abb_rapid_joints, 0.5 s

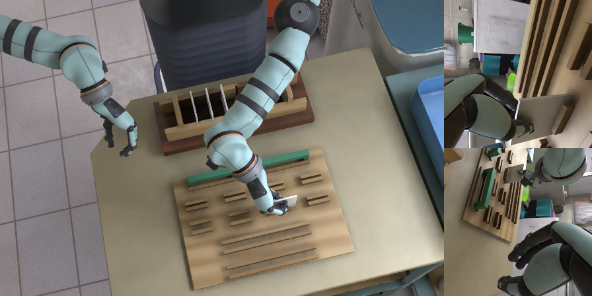R joints 54 85 -62 133 49 -58 39, 464 -265 166, 41 -34 -85, 64 77 1, 21, tips 13 22 105, 18 56 105, 3 56 105. L joints 79 2 -73 37 52 -94 78, 633 43 69, 0 57 -82, -100 0 0, 0, tips 13 -33 105, 17 -45 105, 3 -45 105. Torso joints 255. Base. Camera 974 -102 1232, -39 4 -92, 22 97 -5
T_ROB_R: MoveAbsJ [54.2,85.2,-62.0,133.0,49.2,-57.8,38.8], vmax, fine, tool0;
T_ROB_R: g_MoveTo 21.0;
T_ROB_R: Set_thumb [12.7,22.2,104.7];
T_ROB_R: Set_index [18.0,55.8,105.4];
T_ROB_R: Set_middle [3.2,55.9,105.2];
T_ROB_L: MoveAbsJ [79.5,2.1,-73.3,36.9,52.4,-94.3,78.2], vmax, fine, tool0;
T_ROB_L: g_MoveTo 0.0;
T_ROB_L: Set_thumb [12.7,-32.6,105.1];
T_ROB_L: Set_index [17.4,-44.6,105.4];
T_ROB_L: Set_middle [3.4,-44.6,105.0];
Set_torso [255.0];
Set_base [0.0,0.0,0.0];

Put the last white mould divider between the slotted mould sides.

T_ROB_R: MoveAbsJ [54.2,85.1,-62.0,133.0,49.2,-57.9,38.8], vmax, fine, tool0;
T_ROB_R: Set_thumb [12.9,21.8,104.5];
T_ROB_R: Set_middle [3.1,56.0,105.2];
T_ROB_L: MoveAbsJ [80.2,7.1,-71.3,47.1,55.4,-101.0,79.6], vmax, fine, tool0;
T_ROB_L: Set_thumb [11.7,-37.9,101.7];
T_ROB_L: Set_index [18.5,-41.8,102.8];
T_ROB_L: Set_middle [3.9,-43.0,103.2];
